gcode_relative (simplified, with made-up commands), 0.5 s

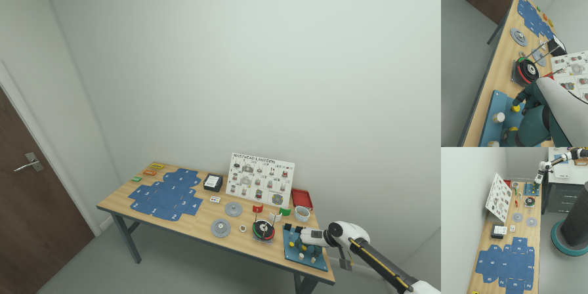R 369 -472 881, 5 -5 -100, 69 72 0, 28, tips 15 17 125, 15 76 126, 6 44 74, -10 40 66, -21 39 59. Base. Head -12 27. Camera 79 -26 1592, 87 -18 -45, -21 -98 0

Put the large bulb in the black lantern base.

G91 G1 X1.7 Y1.7 Z-16.5 A0.0 B0.0 C0.0 S20.4
M100 (thumb) 0.2 5.6 -0.1
M100 (index) 1.1 -6.6 0.0
